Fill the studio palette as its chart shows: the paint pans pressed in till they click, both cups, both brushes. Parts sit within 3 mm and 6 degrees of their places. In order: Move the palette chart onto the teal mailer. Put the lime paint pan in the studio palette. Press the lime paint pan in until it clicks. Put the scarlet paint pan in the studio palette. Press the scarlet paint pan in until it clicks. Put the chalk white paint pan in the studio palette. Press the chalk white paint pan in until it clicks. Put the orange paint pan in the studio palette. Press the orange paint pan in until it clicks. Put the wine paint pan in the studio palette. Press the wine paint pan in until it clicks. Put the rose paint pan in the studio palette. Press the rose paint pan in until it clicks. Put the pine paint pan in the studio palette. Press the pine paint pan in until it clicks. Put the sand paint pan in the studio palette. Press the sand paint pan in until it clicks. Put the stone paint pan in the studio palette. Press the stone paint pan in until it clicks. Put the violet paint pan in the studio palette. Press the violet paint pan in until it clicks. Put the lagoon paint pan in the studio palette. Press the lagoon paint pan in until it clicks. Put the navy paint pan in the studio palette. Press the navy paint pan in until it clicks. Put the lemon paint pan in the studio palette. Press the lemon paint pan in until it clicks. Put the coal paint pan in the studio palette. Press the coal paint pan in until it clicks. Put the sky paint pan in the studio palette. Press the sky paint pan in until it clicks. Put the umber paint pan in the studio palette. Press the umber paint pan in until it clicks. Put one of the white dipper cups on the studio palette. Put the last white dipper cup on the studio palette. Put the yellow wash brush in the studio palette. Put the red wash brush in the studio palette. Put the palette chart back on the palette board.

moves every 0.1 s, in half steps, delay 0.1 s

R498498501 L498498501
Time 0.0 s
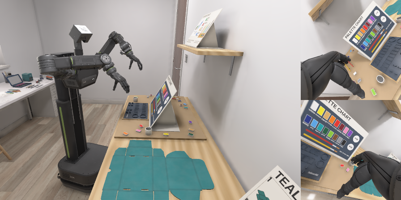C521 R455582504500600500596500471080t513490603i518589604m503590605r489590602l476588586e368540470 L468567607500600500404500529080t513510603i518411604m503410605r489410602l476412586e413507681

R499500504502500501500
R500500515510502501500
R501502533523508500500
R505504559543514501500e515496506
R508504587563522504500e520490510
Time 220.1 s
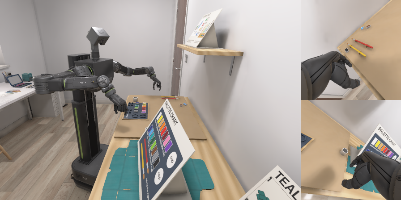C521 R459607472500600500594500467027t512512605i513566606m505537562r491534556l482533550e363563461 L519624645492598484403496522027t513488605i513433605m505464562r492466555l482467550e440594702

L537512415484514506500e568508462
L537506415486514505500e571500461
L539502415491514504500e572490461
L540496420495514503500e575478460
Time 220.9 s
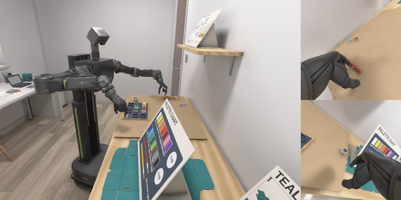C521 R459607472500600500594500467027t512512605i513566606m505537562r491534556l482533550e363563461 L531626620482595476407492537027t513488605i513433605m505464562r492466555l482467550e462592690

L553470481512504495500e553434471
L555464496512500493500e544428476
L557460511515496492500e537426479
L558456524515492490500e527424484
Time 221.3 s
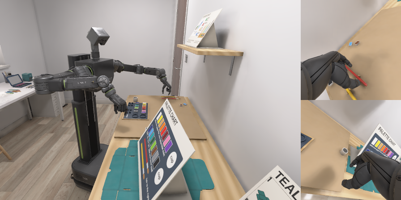C521 R459607472500600500594500467027t512512605i513566606m505537562r491534556l482533550e363564461 L539623616483597482409491539027t513488605i513433605m505464562r492466555l482467550e471582685

L557452536518490488500e523426485
Re502500499 L554448546516488488500e515426490
Re502502499 L552446553516488488500e508430492
L547446558514486487500e506436493
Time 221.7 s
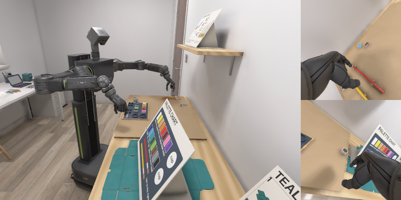C521 R459607472500600500594500467027t512512605i513566606m505537562r491534556l482533550e363563461 L549616620489599490406493535027t513488605i513433605m505464562r492466555l482467550e475570683

L542448561513486489500e499442498
L536450559511486489500e499448498
L529454555511488490500e496456499
L522460547508490492500e496464499
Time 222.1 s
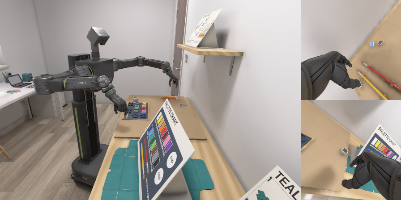C521 R459607472500600500594500467027t512512605i513566606m505537562r491534556l482533550e363564461 L556608629495600496404497527027t513488605i513433605m505464562r492466555l482467550e475561683

L516468540506490493500e496474501
L511476528e498482499
L507484519e501490498
Le501490496
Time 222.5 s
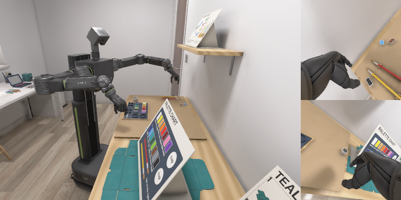C521 R459607472500600500594500467027t512512605i513566606m505537562r491534556l482533550e363564461 L560602636499600499402500522027t513488605i513433605m505464562r492466555l482467550e474556683

hold
hold
hold
hold
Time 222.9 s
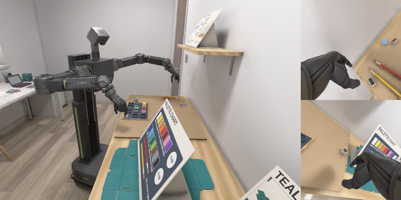C521 R459607472500600500594500467027t512512605i513566606m505537562r491534556l482533550e363564461 L560602637500600500402500522027t513488605i513433605m505464562r492466555l482467550e474555683

hold
hold
L496498499
L494498498
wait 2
L498498501
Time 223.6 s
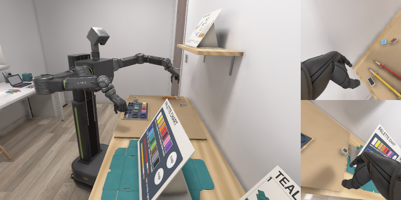C521 R459607472500600500594500467027t512512605i513566606m505537562r491534556l482533550e363564461 L560602637500600500402500522027t513488605i513433605m505464562r492466555l482467550e474555683

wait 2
L498532501t500502500i500498500
L498566501502498499500
L498600501
L498614501
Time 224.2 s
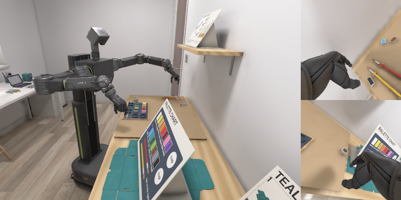C521 R459607472500600500594500467027t512512605i513566606m505537562r491534556l482533550e363564461 L560605637500600500402500521029t513489605i513432605m505464562r492466555l482467550e474556683

L498608501
L498592501
L498560501
L496532499
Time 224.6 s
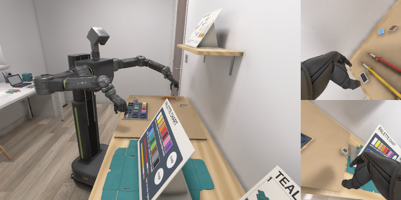C521 R459607472500600500594500467027t512512605i513566606m505537562r491534556l482533550e363564461 L560622637500600501402500521029t513490605i513431605m505464562r492466555l482467550e475561682

hold
hold
hold
hold
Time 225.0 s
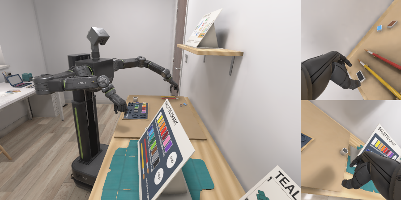C521 R459607472500600500594500467027t512512605i513566606m505537562r491534556l482533550e363564461 L560626637500600501402500521029t513490605i513431605m505464562r492466555l482467550e476563682

L498528501t500495500i500505500
L496552501498500501500
L496558501i500505500e510514486
L496544501t500495500i500505500
L498524501t500495500i500505500
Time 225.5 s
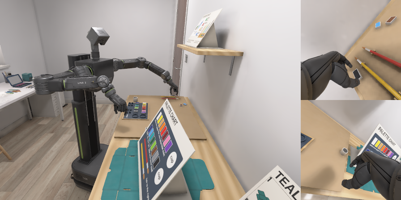C521 R459607472500600500594500467027t512512605i513566606m505537562r491534556l482533550e363564461 L560632637500600500402500521023t513486605i513436605m505464562r492466555l482467550e477565681

Lt500495500i500505500
Lt500495500i500505500
Li500503500
Lt500494499i500505499
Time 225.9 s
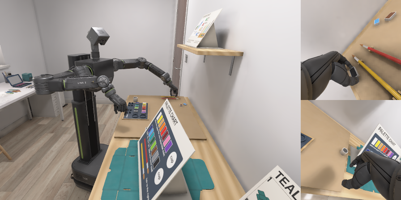C521 R459607472500600500594500467027t512512605i513566606m505537562r491534556l482533550e363564461 L559635637500600500402500521016t513481605i513441606m505464562r492466555l482467550e477565680

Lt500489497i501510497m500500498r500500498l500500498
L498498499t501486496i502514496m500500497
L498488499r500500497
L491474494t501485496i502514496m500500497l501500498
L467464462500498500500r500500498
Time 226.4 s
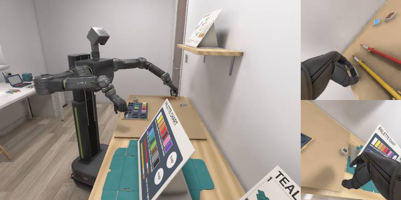C521 R459607472500600500594500467027t512512605i513566606m505537562r491534556l482533550e363564461 L560635637500600500402500521014t513479605i513442605m505464559r492466553l482467548e477565680

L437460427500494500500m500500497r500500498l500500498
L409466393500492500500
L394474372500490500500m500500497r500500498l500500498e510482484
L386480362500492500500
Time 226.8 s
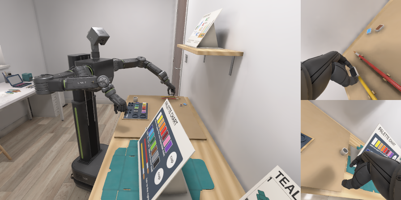C521 R459607472500600500594500467027t512512605i513566606m505537562r491534556l482533550e363564461 L550629626500600500402500518014t512479605i513442605m505463556r492467551l482467546e476563682

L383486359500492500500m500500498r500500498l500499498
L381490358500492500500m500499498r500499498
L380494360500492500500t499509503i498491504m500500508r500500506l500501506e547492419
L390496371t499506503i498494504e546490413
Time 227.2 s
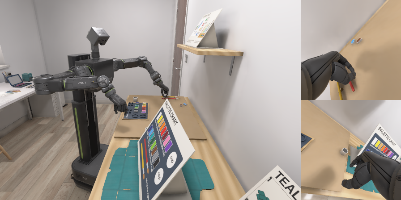C521 R459607472500600500594500467027t512512605i513566606m505537562r491534556l482533550e363564461 L532627604500600500401500513000t513466601i515455602m505463553r492466549l482466544e480561676

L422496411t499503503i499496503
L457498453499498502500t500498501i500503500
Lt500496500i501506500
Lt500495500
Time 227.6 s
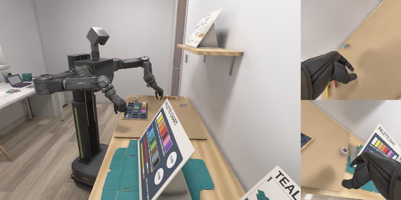C521 R459607471500600500594500467027t512512605i513566606m505537562r491534556l482533550e363564461 L521627590500600500401500511001t513470604i513450605m506464562r492467555l482468550e486560665

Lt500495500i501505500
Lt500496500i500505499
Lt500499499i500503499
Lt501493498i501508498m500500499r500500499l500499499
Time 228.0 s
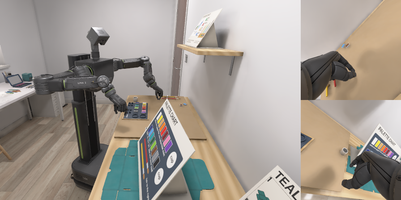C521 R459607472500600500594500467027t512512605i513566606m505537562r491534556l482533550e363564461 L520627590500600500401500511000t513466605i514455605m506464562r492467555l482468550e486560665

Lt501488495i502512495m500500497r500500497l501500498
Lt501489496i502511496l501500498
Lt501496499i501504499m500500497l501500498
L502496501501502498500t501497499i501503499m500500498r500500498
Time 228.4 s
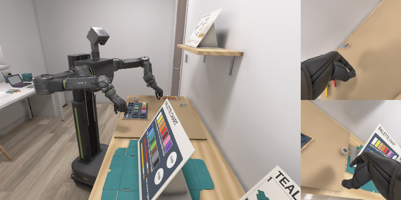C521 R459607472500600500594500467027t512512605i513566606m505537562r491534556l482533550e363564461 L520627590500600500401500511000t512465604i514457605m506463559r492467553l483467548e486560665

L527482491507520498500t501502500i500499500m500500499r500500499
L561466479516540496500t500511501i499488501m500500502r500500501l500500501
L603458470522560494500t500517500i498480501m500500504r500499503
L634458463527570491500t500516500i498478501e517476443
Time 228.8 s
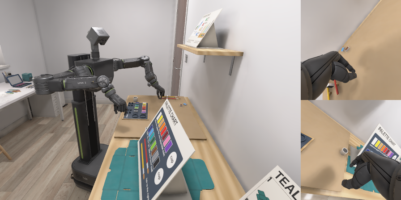C521 R459607472500600500594500467027t512512605i513566606m505537562r491534556l482533550e363564461 L526624588501600505403500523000t513471605i514453606m506464559r492467553l483467548e486559664

L650466466527576484500i499487498r500500502l500500502e520486435
L650472474526580480500i500495498e517492436
L635478493525582478500i500500499
L613482512522582473500
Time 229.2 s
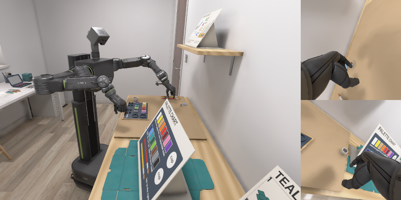C521 R459607472500600500594500467027t512512605i513566606m505537562r491534556l482533550e363564461 L548620583511598518420498560022t513484605i513437605m506463562r492466555l482467550e489556654

L582490534518582470500
L553496556517582469500
L518502581513582466500
L487506602511582466500
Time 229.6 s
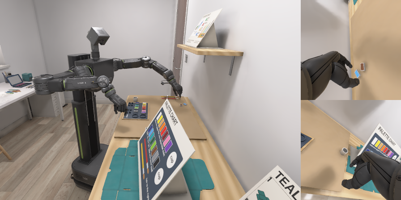C521 R459607472500600500594500467027t512512605i513566606m505537562r491534556l482533550e363564461 L562618588533593518454499589022t512485605i513437605m506463562r492467555l482467550e489559654

L455512621507582465500
L429518634505580466500
L414524636500576469500
L407528630498570470500
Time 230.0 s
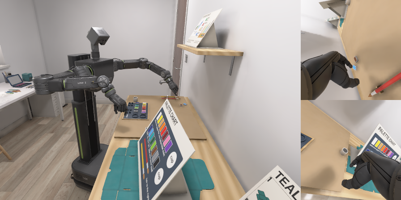C521 R459607472500600500594500467027t512512605i513566606m505537562r491534556l482533550e363564461 L556620605554584502496500600022t512485605i513437605m506463562r492467555l482467550e482565673

L417532610497554479500
L432534585498536485500
L455528552498520493500
L474518526
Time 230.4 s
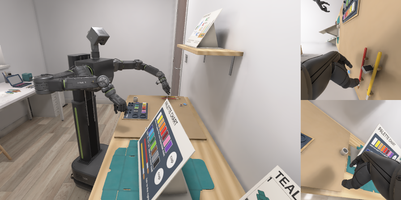C521 R459607472500600500594500467027t512512605i513566606m505537562r491534556l482533550e363564461 L544625622562577485524500597022t512485605i513437605m506463562r492467555l482467550e467572691

hold
hold
hold
hold
L496510499
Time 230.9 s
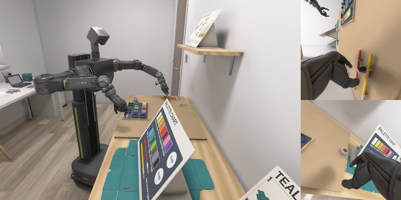C521 R459607472500600500594500467027t512512605i513566606m505537562r491534556l482533550e363564461 L542627624562576483526500596022t512485605i513437605m506463562r492467555l482467550e464572694

L494522498
L494528498
L494526498
L496516499
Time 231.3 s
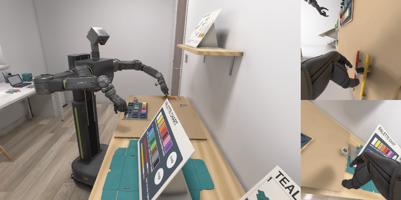C521 R459607472500600500594500467027t512512605i513566606m505537562r491534556l482533550e363564461 L542629623562577483526500596022t512485605i513437605m506463562r492467555l482467550e465573693

hold
hold
hold
hold
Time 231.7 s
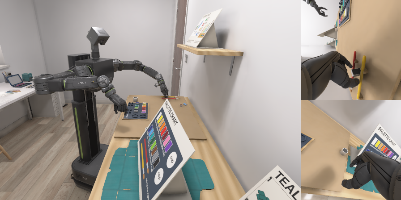C521 R459607472500600500594500467027t512512605i513566606m505537562r491534556l482533550e363564461 L542631623562577483526500596022t512485605i513437605m506463562r492467555l482467550e465574693

Lt500494500i500505500
hold
Li500506500
Lt500495500i500506500
Lt500496500i500506500
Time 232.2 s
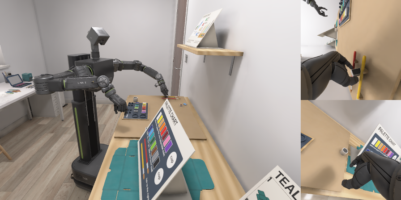C521 R459607472500600500594500467027t512512605i513566606m505537562r491534556l482533550e363564461 L542631623562577483526500596013t513479605i513443606m506463562r492467555l482467550e465574693

Lt500496500i500506500
Lt500496500i501506500
Lt500499499i500503499
Lt500494498i501507497l500500499
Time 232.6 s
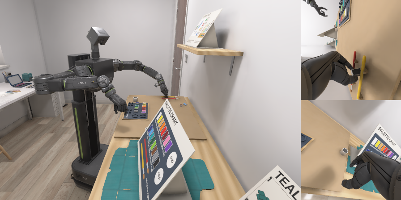C521 R459607472500600500594500467027t512512605i513566606m505537562r491534556l482533550e363564461 L542631623562577483526500596008t513476605i513447606m506463562r492467555l482467550e465574693

L499500502t501488497i502511496m500500497r500500498l500500498
Lt501485496i502513496
Li502512496r500500497l501500498
Li502513496m500500497l501500498
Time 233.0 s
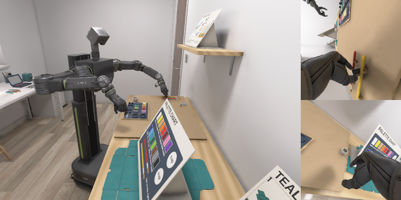C521 R459607472500600500594500467027t512512605i513566606m505537562r491534556l482533550e363564461 L542632623562577483526500596006t512475604i513449605m506463559r492467554l482467548e465574693

Lr499500498
Lt502487496m500500497r499500498l500500498
hold
Lm500500497r500500498l500500498
hold
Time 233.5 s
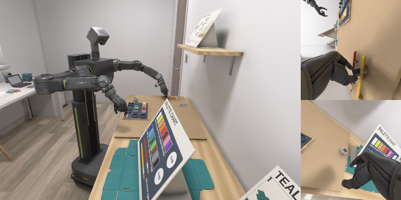C521 R459607472500600500594500467027t512512605i513566606m505537562r491534556l482533550e363564461 L542632623562577483526500596006t513475604i513449605m506463556r492467551l482467545e465574693

hold
L498490499i502513495m500499498r500499498l500499499
L498480499
L498468499e499480504
L498460499501496502500e499482502
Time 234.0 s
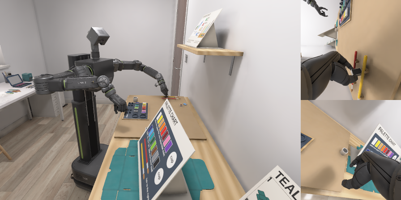C521 R459607472500600500594500467027t512512605i513566606m505537562r491534556l482533550e363564461 L542630623562577483526500596007t513475604i513449605m506462553r492466548l482466544e465574693

L494462490504478516500e504474499
L491468479506456531500
L485476463503438542500
L481482454502428548500
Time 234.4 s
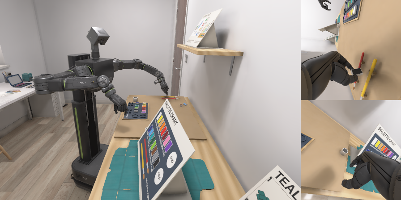C521 R459607472500600500594500467027t512512605i513566606m505537562r491534556l482533550e363564461 L541625622556583492514500599007t513475604i513449605m506462552r492466548l482466544e465570693

L477484446495424550500
L476486444490422551500
L474488441485422550500
L472492441481424549500e533482461
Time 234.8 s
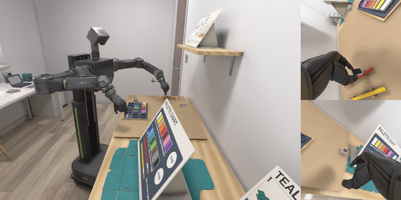C521 R459607472500600500594500467027t512512605i513566606m505537562r491534556l482533550e363564461 L537623614531595508474500596007t513475604i513449605m506462552r492466548l482466544e470566689

L470494440475424547500
L469496440470424544500
L467498439464424540500
L466502441461424537500
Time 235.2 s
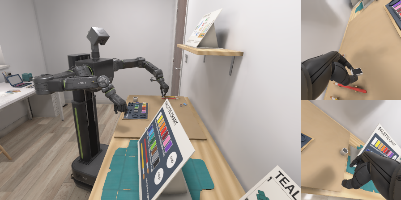C521 R459607472500600500594500467027t512512605i513566606m505537562r491534556l482533550e363564461 L532623604503600502437500578007t513475604i513449605m506462552r492466548l482466544e475564683

L464504443458424534500
L466504443455424529500
L463508445452424524500
L463508445449424520500
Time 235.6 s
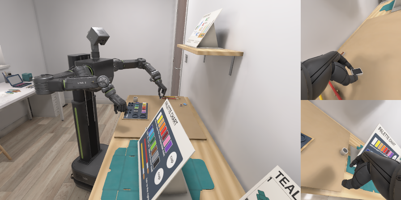C521 R459607472500600500594500467027t512512605i513566606m505537562r491534556l482533550e363564461 L526624594489597479411500546007t513475604i513449605m506462552r492466548l482466544e476566681

L461512446447424513500
L460516448446424508500
L460520450446424502500e508562477
L463524451445426498500e511570466
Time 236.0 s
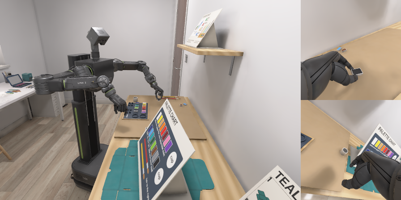C521 R459607472500600500594500467027t512512605i513566606m505537562r491534556l482533550e363564461 L520626585497587451400500506007t513475604i513449605m506462552r492466548l482466544e477573680

L466532456452436493500
L471540461461450492500
L480542474475468493500
L487536486
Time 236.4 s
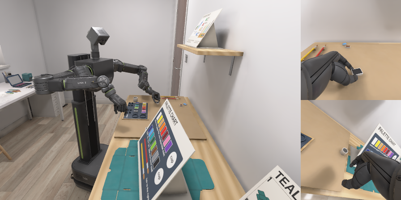C521 R459607472500600500594500467027t512512605i513566606m505537562r491534556l482533550e363564461 L516631578519573434404500473007t513475604i513449605m506462552r492466548l482466544e478584675

L495526497
L498518501
L499510502
hold
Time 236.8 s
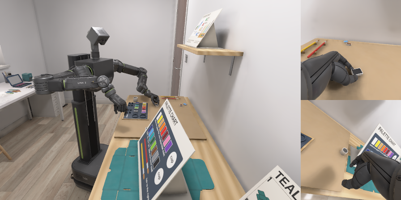C521 R459607472500600500594500467027t512512605i513566606m505537562r491534556l482533550e363564461 L515635576523570432405500469007t513475604i513449605m506462552r492466548l482466544e478589672

hold
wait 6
L499500504t500493498i501506498r500499500
L499502504t499500500i500501500r500500499
Lt500501500i500499500r500501500
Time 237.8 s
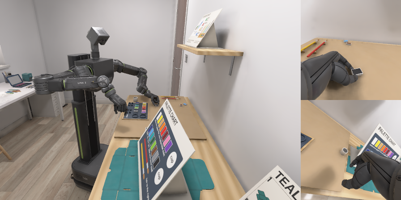C521 R459607472500600500594500467027t512512605i513566606m505537562r491534556l482533550e363564461 L515635576523570432405500469007t513475604i513448605m506462552r492466548l482466544e478590672

Lt500502500i500499500r500501500
Lt501502500i500498500
L499496502t501502500i500497500
L498484501t500508500i500491500m500501504r500500502l500500501
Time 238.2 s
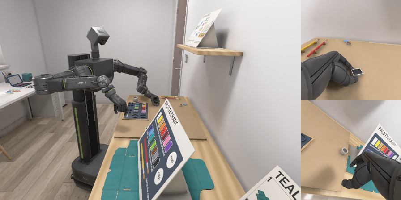C521 R459607472500600500594500467027t512512605i513566606m505537562r491534556l482533550e363564461 L515636577523570432405500469011t513478605i513446605m506462552r492467548l482466544e478590672

L498470501t500513500i500486500m500501505r500499504l500500503
L498456501t500510500m500500505r500500504l500501504
L498452501t500506500m499500505r500501503e508474502
L500462500m499500505r500500502
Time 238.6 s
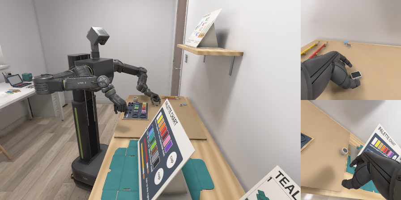C521 R459607472500600500594500467027t512512605i513566606m505537562r491534556l482533550e363564461 L515631577523570432405500468028t513489605i513433606m506463558r492466552l482467547e478588673

Lr500500502l500500501
Lm500500502l500500501
Lr500500502l500500501
Ll501500501
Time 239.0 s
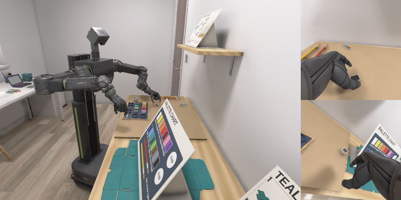C521 R459607472500600500594500467027t512512605i513566606m505537562r491534556l482533550e363564461 L515628576523570432405500469030t513491605i513432605m505463562r492467555l482467549e479586673

Ll501500502
L499498502502504501500
L502490501514524504500l500500501
L504482499526550505500
L505478495536570505500
L506476493539580502500
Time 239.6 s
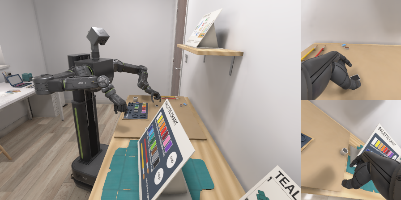C521 R459607472500600500594500467027t512512605i513566606m505537562r491534556l482533550e363564461 L516627576515574434402500478030t513490605i513432605m505463562r492467555l482467550e479583674

L506478493540584498500e511432497
L506482491539584494500e516432488
L505486491539584488500e521432475
L505490489538584483500
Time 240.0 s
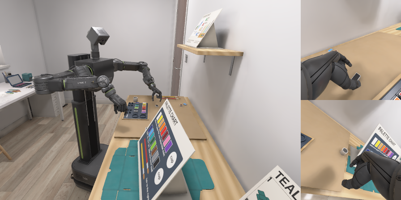C521 R459607472500600500594500467027t512512605i513566606m505537562r491534556l482533550e363563461 L516625575489587452402500522030t513490605i513432605m505463562r492467555l482467550e481573675

L503490488537584479500
L501492490534584474500
L498498491533584471500
L496502491527584468500
